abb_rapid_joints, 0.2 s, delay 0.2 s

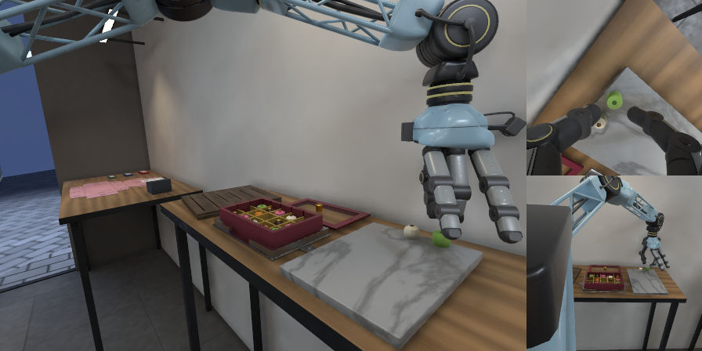R joints 26 65 -34 57 32 66 93, 722 -581 75, -3 -1 -100, -85 -52 3, 34, tips 0 -29 176, 30 124 157, 0 28 178, -30 124 157. Torso joints 570. Camera 220 -690 232, 66 73 -18, 73 -68 -6
MoveAbsJ [26.0,65.2,-33.7,57.1,31.7,66.4,92.8], vmax, fine, tool0;
g_MoveTo 33.6;
Set_thumb [0.0,-29.4,176.1];
Set_index [30.3,124.2,156.9];
Set_middle [0.0,27.5,178.5];
Set_ring [-30.3,124.4,156.8];
Set_torso [570.0];

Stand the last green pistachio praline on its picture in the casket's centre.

MoveAbsJ [26.7,66.1,-33.4,55.9,32.0,66.4,93.2], vmax, fine, tool0;
g_MoveTo 33.4;
Set_thumb [0.0,-29.0,176.0];
Set_index [30.3,124.5,156.7];
Set_middle [0.0,27.6,178.4];
Set_ring [-30.3,124.4,156.7];
